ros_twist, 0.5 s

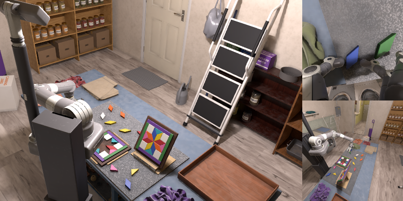R 549 390 37, -4 -5 -100, -63 -77 6, 42, tips 0 -35 159, 30 122 159, 0 31 160, -30 123 159. Base. Camera -903 -674 1435, 79 25 -57, 34 -94 6

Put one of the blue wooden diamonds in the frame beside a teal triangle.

twist: {linear: {x: 0.000, y: 0.001, z: -0.018}, angular: {x: 0.00, y: 0.00, z: 0.00}}
gripper: {position: 0.038}
thumb: {thumb_x: 0.000, thumb_y: 0.005, thumb_z: -0.002}
index: {index_x: 0.000, index_y: 0.005, index_z: -0.003}
middle: {middle_x: 0.000, middle_y: -0.002, middle_z: 0.000}
ring: {ring_x: 0.000, ring_y: 0.004, ring_z: -0.005}
cmd_vel: {linear: {x: 0.000, y: 0.000}, angular: {z: 0.000}}
